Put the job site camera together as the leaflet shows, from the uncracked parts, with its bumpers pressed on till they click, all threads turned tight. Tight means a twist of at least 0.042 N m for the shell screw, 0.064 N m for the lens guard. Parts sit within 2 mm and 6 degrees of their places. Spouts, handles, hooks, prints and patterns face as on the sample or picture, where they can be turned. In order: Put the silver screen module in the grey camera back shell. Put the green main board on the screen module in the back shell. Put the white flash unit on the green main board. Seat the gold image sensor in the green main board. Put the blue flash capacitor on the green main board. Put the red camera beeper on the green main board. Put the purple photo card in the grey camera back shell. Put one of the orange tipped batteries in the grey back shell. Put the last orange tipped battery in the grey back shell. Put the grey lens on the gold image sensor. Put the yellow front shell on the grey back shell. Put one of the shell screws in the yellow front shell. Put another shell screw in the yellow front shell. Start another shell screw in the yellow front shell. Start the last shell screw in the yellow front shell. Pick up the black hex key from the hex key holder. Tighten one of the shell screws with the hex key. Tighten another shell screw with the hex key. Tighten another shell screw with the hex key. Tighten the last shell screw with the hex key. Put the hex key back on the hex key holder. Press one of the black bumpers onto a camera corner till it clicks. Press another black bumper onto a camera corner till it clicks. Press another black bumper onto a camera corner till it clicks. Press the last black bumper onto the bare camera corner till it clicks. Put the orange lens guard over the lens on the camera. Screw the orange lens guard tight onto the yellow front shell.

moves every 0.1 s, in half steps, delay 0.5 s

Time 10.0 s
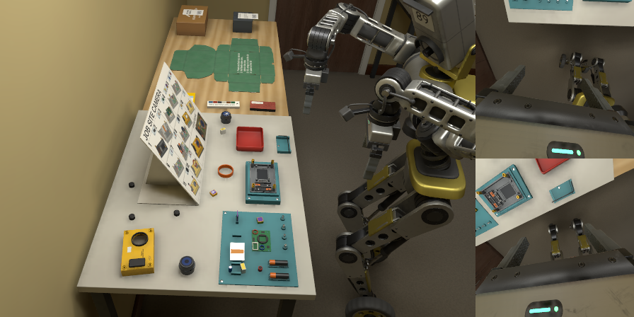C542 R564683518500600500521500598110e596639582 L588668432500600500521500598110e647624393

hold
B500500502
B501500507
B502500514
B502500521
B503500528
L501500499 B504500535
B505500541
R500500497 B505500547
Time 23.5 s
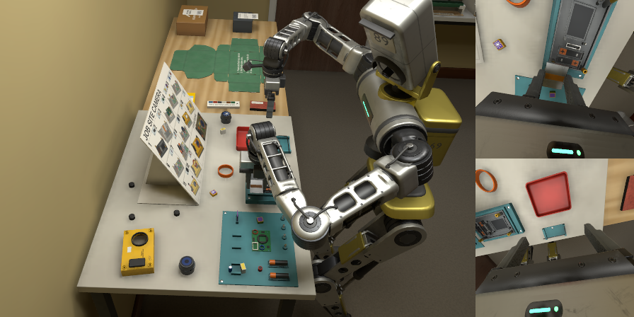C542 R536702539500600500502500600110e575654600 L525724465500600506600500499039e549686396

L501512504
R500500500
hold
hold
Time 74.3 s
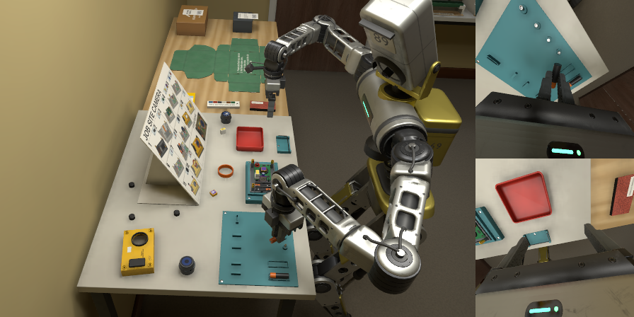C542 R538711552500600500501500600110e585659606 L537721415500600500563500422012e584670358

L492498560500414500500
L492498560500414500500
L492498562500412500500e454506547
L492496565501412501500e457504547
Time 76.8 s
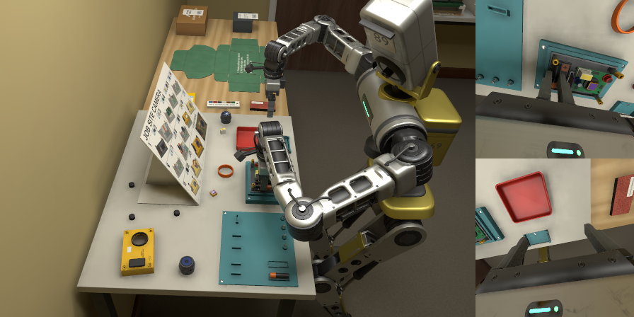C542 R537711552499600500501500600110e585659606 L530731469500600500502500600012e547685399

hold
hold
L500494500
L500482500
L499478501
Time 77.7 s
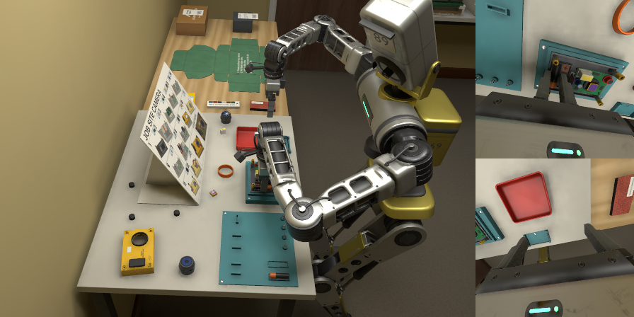C542 R537711552500600500501500600110e585659606 L530730468500600500501500600017e547685399

hold
hold
hold
L500502500
L500506500
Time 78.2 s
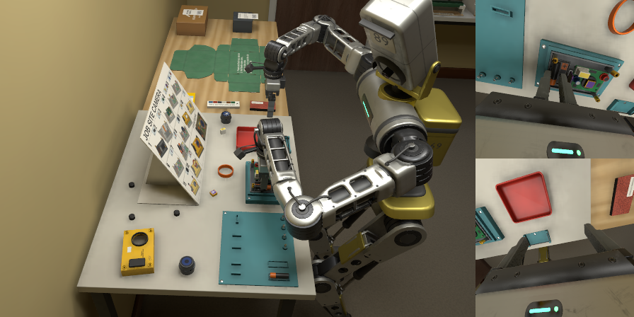C542 R537711552499600500501500600110e585659606 L530728469500600500501500600017e547684399

L500512500
L500516500
L501520499
L500524497
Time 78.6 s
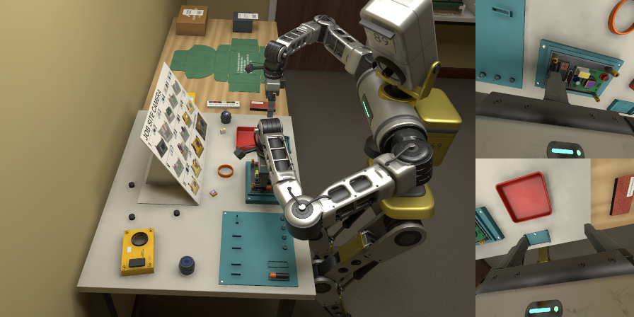C542 R537711552499600500501500600110e585659606 L530728469500600500501500600000e547684399

L500518497
L500508497
L501504499
L501502499
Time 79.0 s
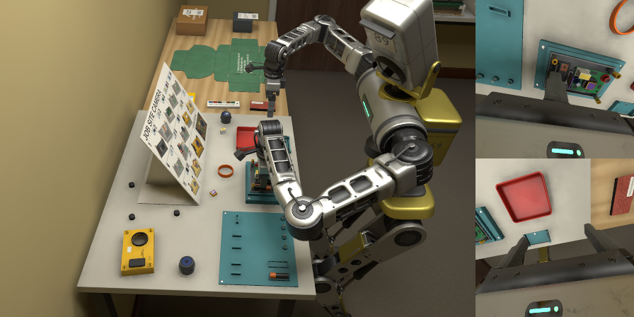C542 R538711552499600500501500600110e585659606 L530730469499600501501499600000e547685399

hold
hold
L501496499
L501488499
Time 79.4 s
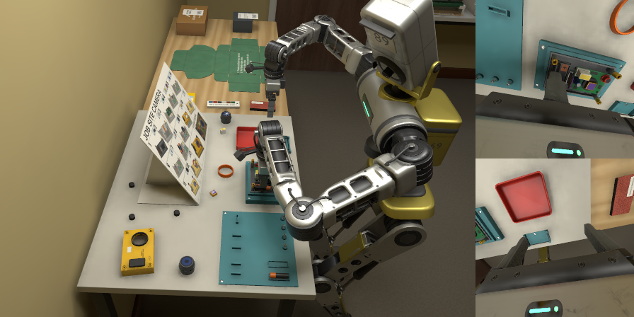C542 R538712552500600500501500600110e585659606 L530730469500600501501499600000e547685399

L499478499e494482500
L499472496500504500500
L502464475500516500500
L506462448500528500500
L509472422500542500500
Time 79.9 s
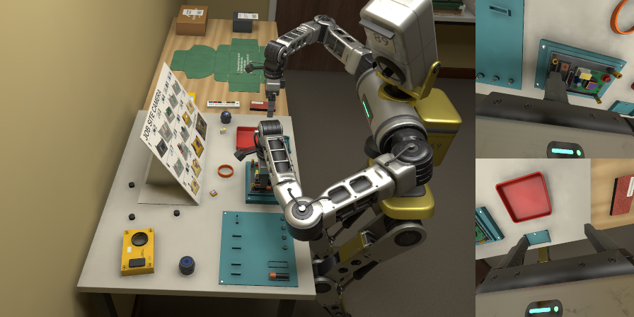C542 R537711552499600500501500600110e585659606 L530729469500600500501500600000e547685399

L510488407499552499500
L510500401499556499500
L511504399500560500500
L511504399500562500500
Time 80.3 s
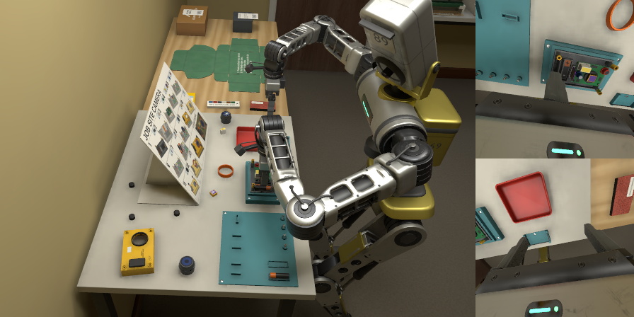C542 R537711552500600500501500600110e585659606 L530722465500600500509500600000e547681397

L511504399500564500500
L510506401500564500500
L510504401499564501500
L511504399497562500500
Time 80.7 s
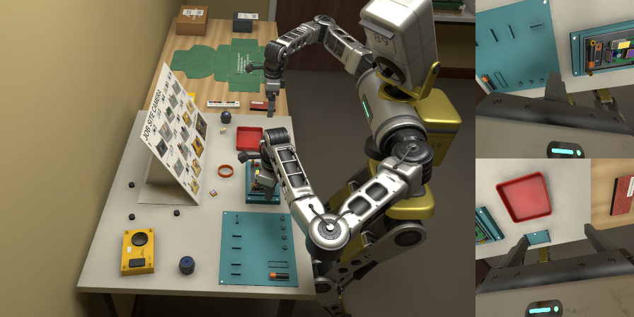C542 R537711552499600500501500600110e585659606 L533720444500600500546500589000e556677380

L511508399499562499500
L509520402500558500500
L509532411500554500500
L506546436500542500500
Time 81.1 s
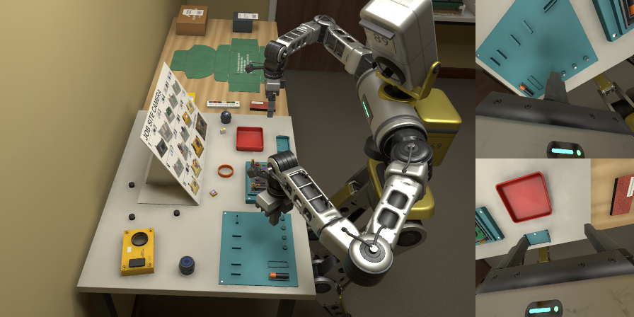C542 R537711552500600500501500600110e585659606 L535721422500600501582500558000e573674364

L504550465499528501500
L503534486497514500500
hold
hold
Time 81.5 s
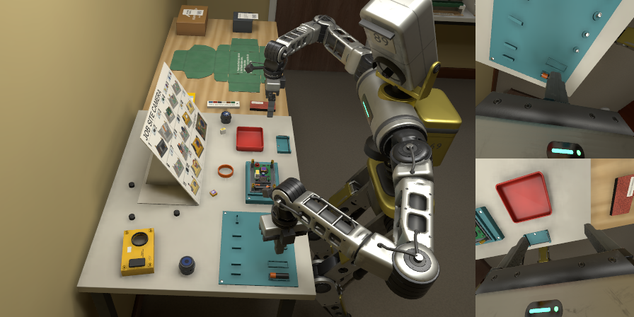C542 R538711552499600500501500600110e585659606 L537724401500600501599500517000e591669355

L499498501500500500500
hold
L500500500500500500540
L500500500500500500540
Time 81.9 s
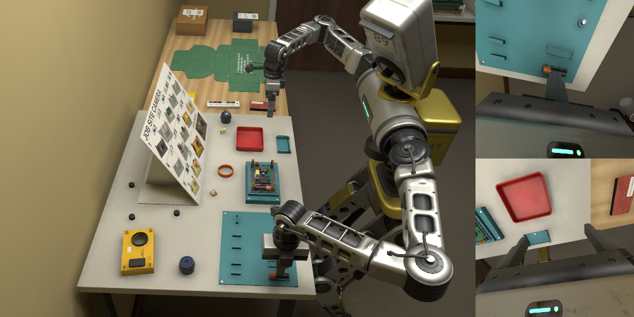C542 R537711552499600500501500600110e585659606 L538732394500600500600500499000e597668354

L500500500500500500540
L500500500500500500520
hold
hold
L500502500
